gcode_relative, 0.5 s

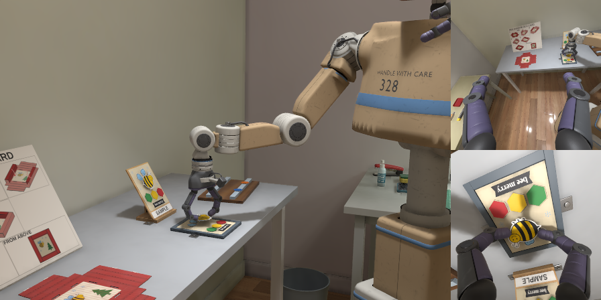R 471 -386 24, 0 -1 -100, 97 24 0, 41, tips 0 -32 130, 0 26 131. L 347 237 537, 67 -58 -46, -71 -67 -21, 126, tips 0 75 146, 0 -74 147. Base. Camera 1108 801 484, -51 -84 -19, -86 52 0

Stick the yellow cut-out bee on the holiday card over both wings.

T1 G91 G1 X2.2 Y0.3 Z-11.8 A0.0 B0.0 C-0.5 S39.6
